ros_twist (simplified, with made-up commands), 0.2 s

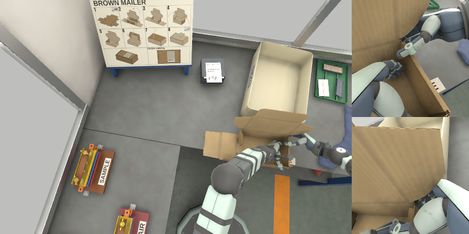R 611 -144 893, -11 90 -41, 90 -8 -43, 48, tips 13 9 105, 18 70 105, 4 70 105, -11 70 102. L 525 -140 866, -34 -70 -64, -92 8 39, 81, tips 12 27 93, 17 -104 94, 3 -105 95, -11 -106 92. Base. Camera 304 302 1827, 32 6 -94, 17 -98 0

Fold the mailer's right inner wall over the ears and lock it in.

right_twist: {linear: {x: -0.015, y: 0.000, z: -0.006}, angular: {x: 0.00, y: 0.00, z: 0.00}}
right_gripper: {position: 0.048}
right_thumb: {thumb_x: 0.000, thumb_y: 0.000, thumb_z: 0.000}
right_index: {index_x: 0.000, index_y: 0.000, index_z: 0.000}
right_middle: {middle_x: 0.000, middle_y: 0.000, middle_z: 0.000}
right_ring: {ring_x: 0.000, ring_y: 0.000, ring_z: 0.000}
left_twist: {linear: {x: 0.000, y: 0.000, z: 0.000}, angular: {x: 0.00, y: 0.00, z: 0.00}}
left_gripper: {position: 0.081}
left_thumb: {thumb_x: 0.000, thumb_y: 0.000, thumb_z: 0.000}
left_index: {index_x: 0.000, index_y: 0.000, index_z: 0.000}
left_middle: {middle_x: 0.000, middle_y: 0.000, middle_z: 0.000}
left_ring: {ring_x: 0.000, ring_y: 0.000, ring_z: 0.000}
cmd_vel: {linear: {x: 0.000, y: 0.000}, angular: {z: 0.00}}
